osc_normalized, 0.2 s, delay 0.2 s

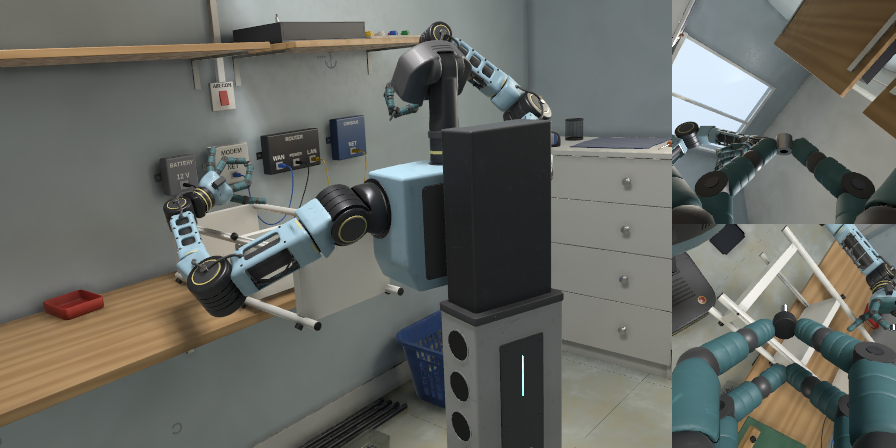R 332 -64 1247, -13 66 -74, 50 69 52, 12, tips 19 -13 131, 19 15 131, -19 7 128, -19 -4 128. L 532 274 1128, 39 -86 33, 46 49 74, 112, tips 19 90 116, 19 -92 115, -19 -12 131, -19 13 130. Base. Camera -996 767 1346, 88 -42 -23, -45 -89 -8

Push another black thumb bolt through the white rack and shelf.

[0.000, 0.000, 0.000, -0.005, -0.011, 0.000, 1.00, 0.000, 0.000, 0.000, 0.000, 0.000, 0.000, 0.000, 0.000, 0.000, 0.000, 0.000, 0.000, -0.194, 0.207, -0.062, -0.007, -0.158, 0.151, -1.00, 0.000, 0.000, 0.000, 0.000, 0.000, 0.000, 0.000, 0.000, 0.000, 0.000, 0.000, 0.000, 0.000, 0.000, 0.000]
